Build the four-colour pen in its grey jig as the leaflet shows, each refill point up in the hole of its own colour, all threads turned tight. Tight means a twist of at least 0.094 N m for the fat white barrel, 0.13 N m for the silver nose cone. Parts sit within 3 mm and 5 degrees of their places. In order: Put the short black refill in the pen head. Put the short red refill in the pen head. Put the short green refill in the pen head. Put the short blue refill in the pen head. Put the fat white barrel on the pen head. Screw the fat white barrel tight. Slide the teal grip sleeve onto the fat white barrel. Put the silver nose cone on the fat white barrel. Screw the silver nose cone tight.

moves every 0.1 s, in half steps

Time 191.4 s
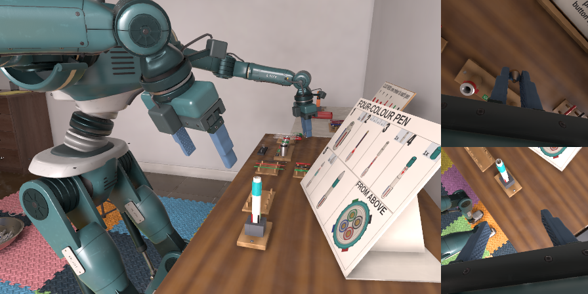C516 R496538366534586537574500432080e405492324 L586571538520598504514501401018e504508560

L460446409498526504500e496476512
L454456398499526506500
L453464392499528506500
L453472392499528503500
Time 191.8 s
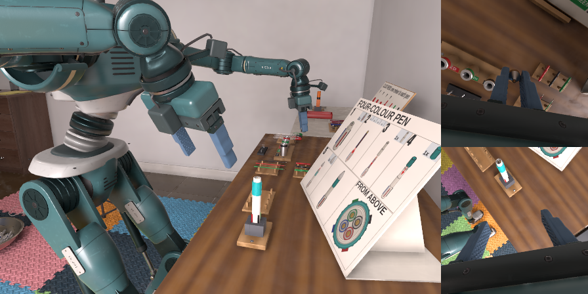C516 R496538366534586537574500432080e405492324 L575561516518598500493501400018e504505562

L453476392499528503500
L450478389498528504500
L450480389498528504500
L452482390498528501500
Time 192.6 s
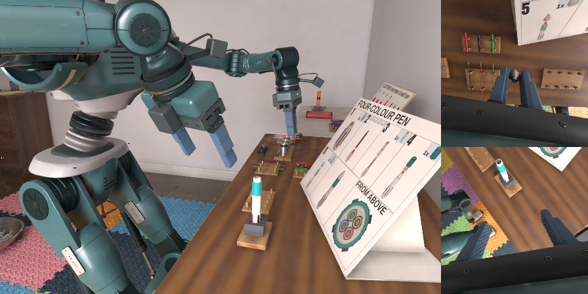C516 R496538366534586537574500432080e405491324 L552553468515599492452500412018e515506545

L452490390497526499500
L450492391499526498500
L450492391499528498500
L452494390497528499500
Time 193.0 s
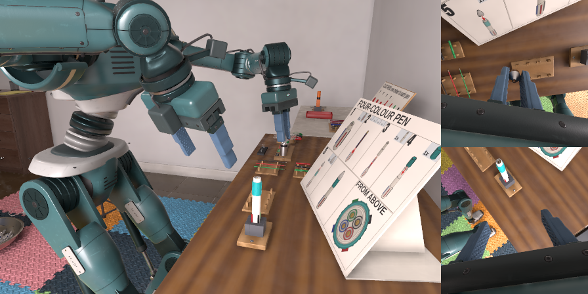C516 R496538366534586537574500432080e405491324 L541551444514598488435500424018e521507527

L452496390497528499500
L453498392499528498500
L452498390498526497500
L450502391496524498500
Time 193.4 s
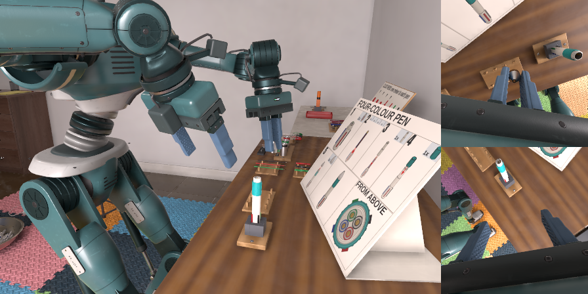C516 R496538366534586537574500432080e405491324 L529551420512598484420500439018e523507506

L452504395496520498500
L457506406499512498500
L465510420499506498500
L475512442
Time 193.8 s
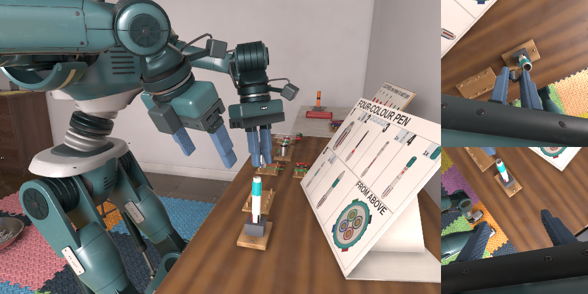C516 R496538366534586537574500432080e405491324 L520553400511598483416500446018e519507487

L482512464
L491510480
L495508489
hold
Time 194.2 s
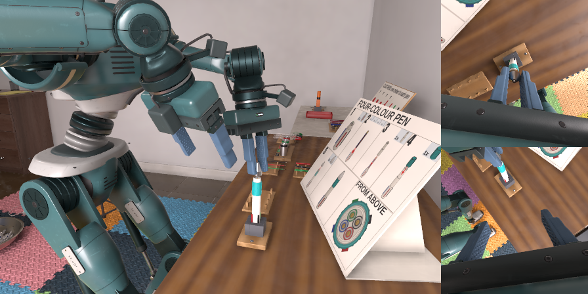C516 R496538366534586537574500432080e405491324 L518554396511598482416500446018e517508481

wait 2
L500502500
L500504500
L501506502
L501508502
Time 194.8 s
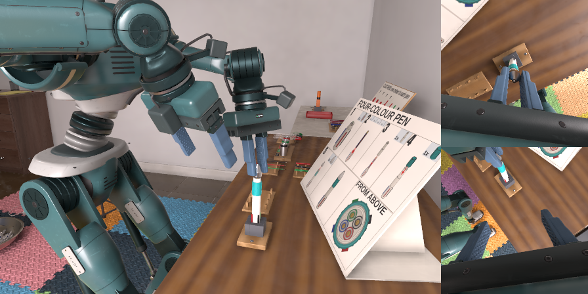C516 R496538366534586537574500432080e405491324 L518555396511598482416500446018e517508481

L500508500
L500508500
L500506500
L500504500
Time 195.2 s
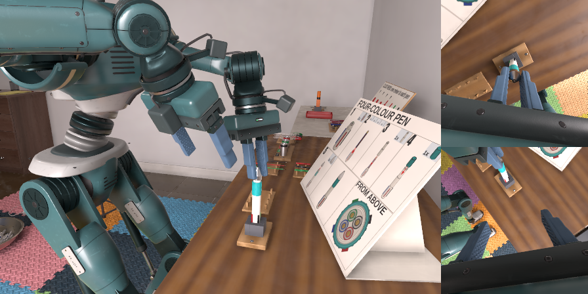C516 R496538366534586537574500432080e405491324 L518557396511598482416500446018e517509481

hold
hold
L500502500500500500519
L500500500
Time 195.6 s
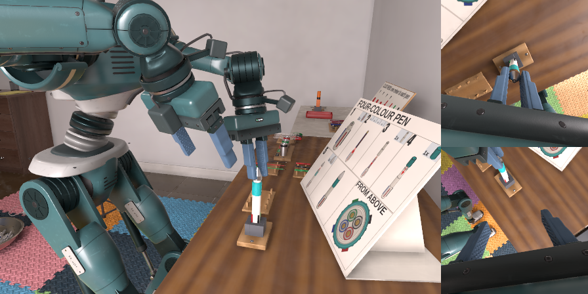C516 R496538366534586537574500432080e405491324 L518557396512598483416500446023e517509481

hold
hold
hold
hold
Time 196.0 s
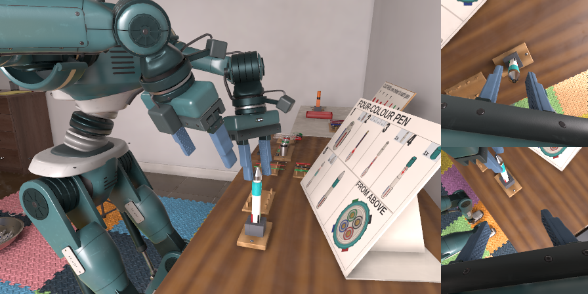C516 R496538366534586537574500432080e405491324 L518557396511598482416500446037e517509481

L500500500501494502500
L500500500499484503500
L500500500497464507500
L500502500499434513500
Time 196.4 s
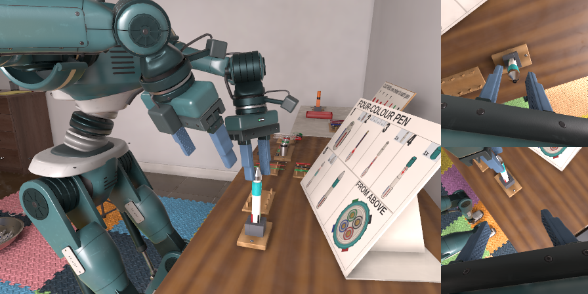C516 R496538366534586537574500432080e405491324 L518557396510598484429496429037e516509481

L498502501499410516500
L498500501499398516500
L498500501499394516500
L498500501499394513500
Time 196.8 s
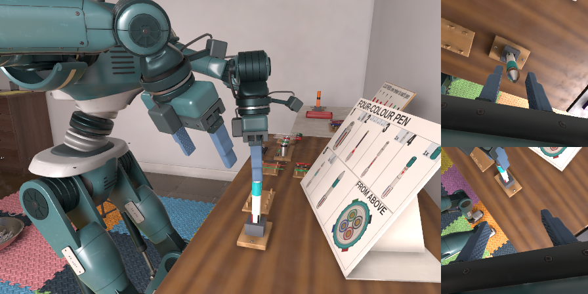C516 R496538366534586537574500432080e405491324 L518557396506599490500490401037e514512477

L498502501502394511500
L497502499502392511500
L500502500504394509500
L500500500505396507500
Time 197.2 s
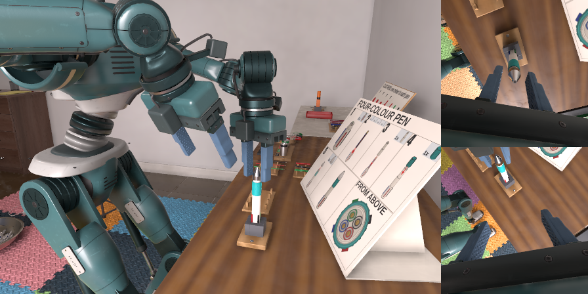C516 R496538366534586537574500432080e405491324 L518557396502600496573496432037e512514474

L498500501505410504500
L498500501505434504500
L500500500504460502500
hold
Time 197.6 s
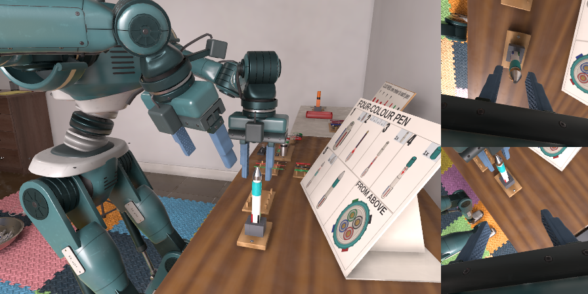C516 R496538366534586537574500432080e405491324 L517558397500600500595500469037e510515471

hold
hold
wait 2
L503500501
L503500501500500500477
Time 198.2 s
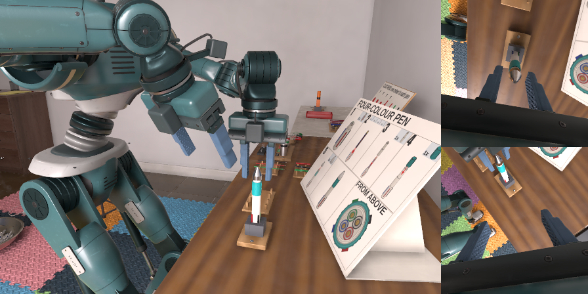C516 R496538366534586537574500432080e405491324 L518558397500600500595500469037e510515471

hold
hold
hold
hold
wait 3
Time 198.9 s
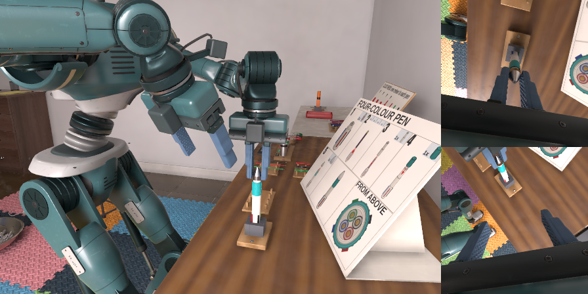C516 R496538366534586537574500432080e405491324 L518558397500600500595500469019e510515471

L500500500498546501500
L500500500499592503500
L500500500499606503500
L500500500499608503500
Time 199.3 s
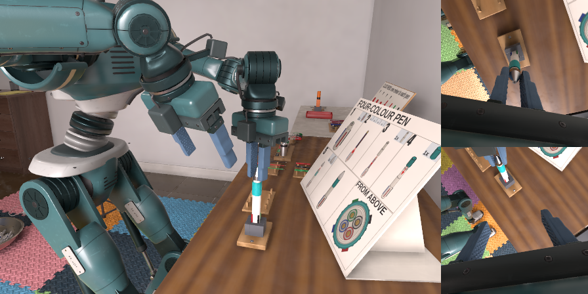C516 R496538366534586537574500432080e405491324 L518558396500600500556500417019e511513471

L501500502501608504500
L501500502501608504500
L501500502499608503500e504494502
L501500502499608503500
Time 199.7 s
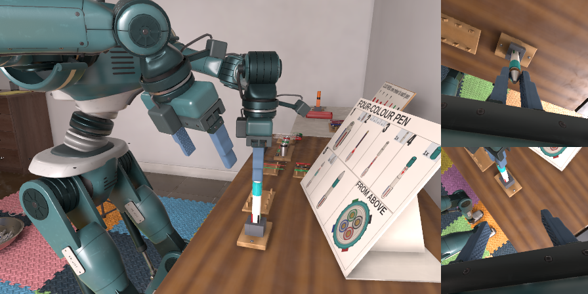C516 R496538366534586537574500432080e405491324 L518558397500600499477499403019e512510472

L500500500502608503500
L500500500502608503500
L501500502499608503500
L501500502499608503500
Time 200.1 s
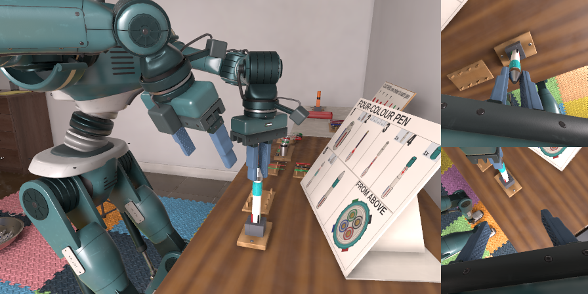C516 R496538366534586537574500432080e405492324 L518558397499600500413500451019e513508472

L501498502499608503500
L500498500499608503500
L500498500501608502500
L500498500501608502500
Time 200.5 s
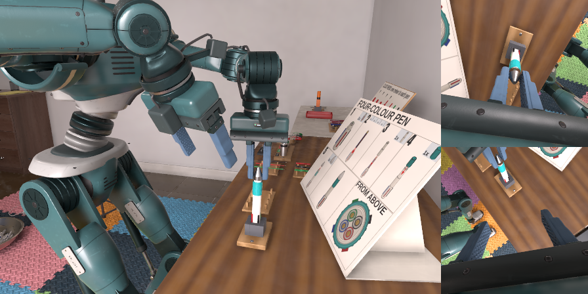C516 R496538366534586537574500432080e405492324 L518558397500600501405500531019e513505472

L500498500499608503500
L500498500501610504500e500498500
L500500500501608504500
L500500500501608504500
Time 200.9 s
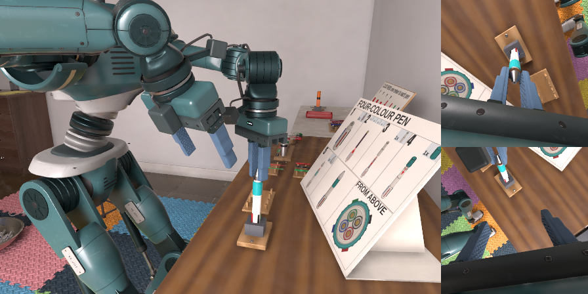C516 R496538366534586537574500432080e405492324 L518558397500600500459500591019e513504472

L500500500501610502500
L500500500501608502500
L500500500502608503500
L501500502502608503500
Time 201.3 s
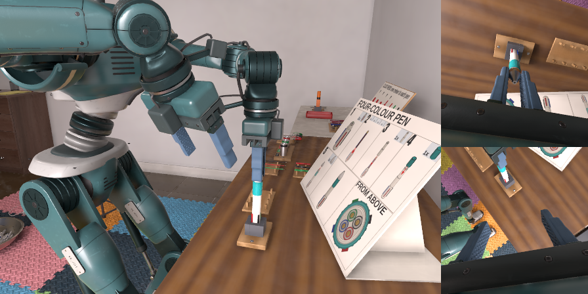C516 R496538366534586537574500432080e405492324 L518558396500600500540500592019e514502472

L501500502501608502500
L501500502501604502500
L500500500501582502500
L500500500501552502510
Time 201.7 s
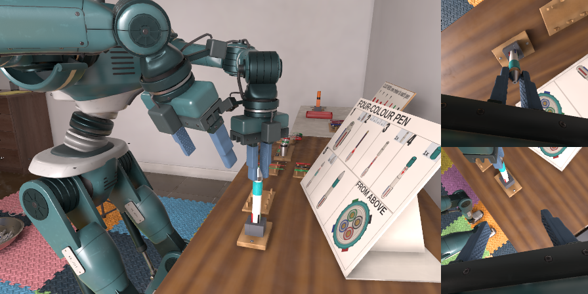C516 R496538366534586537574500432080e405492324 L518558397500600500589500546019e514501472

L500500500500526500507
hold
hold
L500500500502492499500
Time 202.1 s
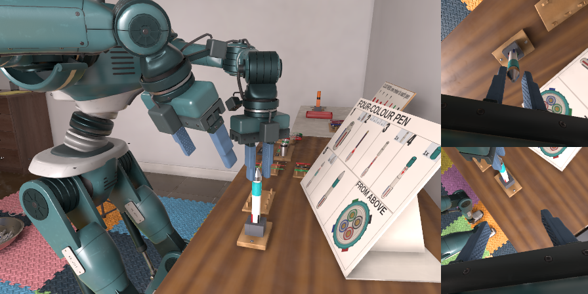C516 R496538366534586537574500432080e405492324 L518558397500600500592500540026e514501472

L500500500502450499500
L500500500501408497500e498510504
L500500500501390497500
L498500501499386498500
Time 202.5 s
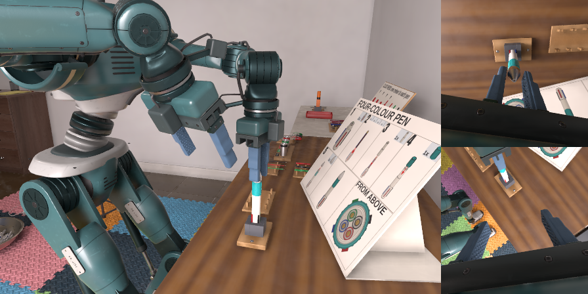C516 R496538366534586537574500432080e405491324 L518558397500600501545499589026e513502472

L500500500498386497500
L500500500501386497500
L498500501501386497500
L498500501501386497500
